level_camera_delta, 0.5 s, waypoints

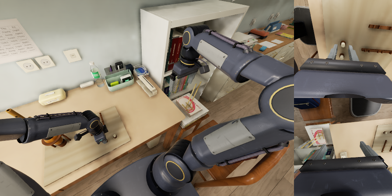R 169 378 412, 0 100 0, -87 0 -49, 110. L -259 668 254, 0 100 0, -49 0 87, 35. Base. Camera 1480, 0 76 65, 100 0 0

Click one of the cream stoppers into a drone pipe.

R499500500500500500500 L500526500500500500500 B500500500
